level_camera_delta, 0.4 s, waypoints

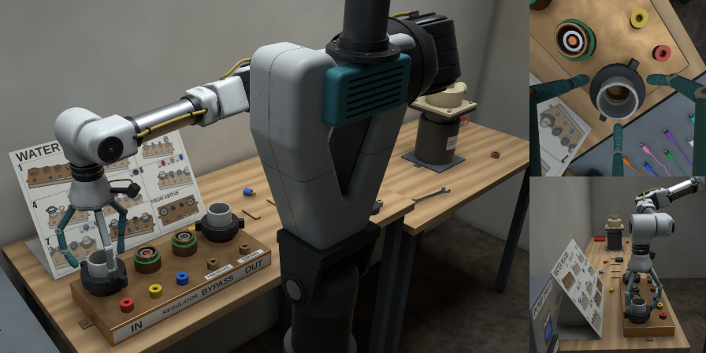R -325 683 903, 0 100 0, -48 0 -88, 95, tips 0 -54 200, 47 27 199, -46 27 199. Base. Camera 787, 1 47 88, 100 -1 0

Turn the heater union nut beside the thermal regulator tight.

R500500500500374500500t500500500i500499500m500500500 B500500500
